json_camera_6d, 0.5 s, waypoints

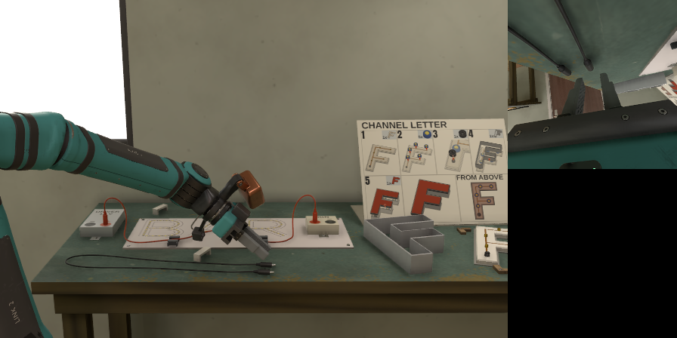R 21 182 1332, 75 66 5, 15 -24 96, 26. Camera 533, 0 -97 -24
{"arm": {"position": [0.021, 0.182, 1.332], "rotation": [-0.644, 0.714, 0.275, 0.146, -0.238, 0.960], "gripper": 0.026}}

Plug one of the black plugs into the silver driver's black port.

{"arm": {"position": [0.021, 0.204, 1.337], "rotation": [-0.649, 0.711, 0.272, 0.137, -0.242, 0.961], "gripper": 0.026}}
